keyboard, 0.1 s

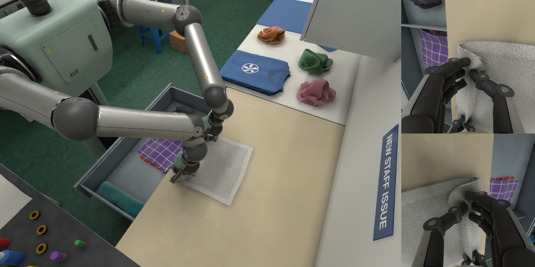R -106 778 386, -27 94 18, -83 -33 46, 4, tips 0 -9 144, 23 4 145, 0 13 148, -23 7 146. L -18 775 543, -30 94 15, 82 34 -46, 6, tips 0 11 144, 23 -5 145, 0 -13 148, -23 -8 147. Base. Camera 1592, -4 81 59, 100 4 0

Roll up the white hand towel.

R> d1 k1 l2 z3 thumb 0 -2 0 index 0 1 0 middle 0 2 -1 ring 0 2 0 L> d1 k1 l2 z3 thumb 0 1 0 index 0 -2 0 middle 0 -1 0 ring 0 -2 0
